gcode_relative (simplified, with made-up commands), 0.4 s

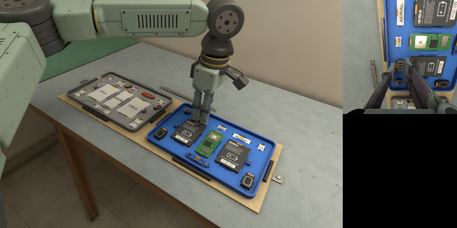R 688 -191 25, 1 0 -100, -95 33 -1, 18. Camera 219 -204 381, 77 16 -62, 26 -96 7

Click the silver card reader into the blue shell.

G91 G1 X0.3 Y0.3 Z-3.2 A0.0 B0.0 C0.0 S0.3
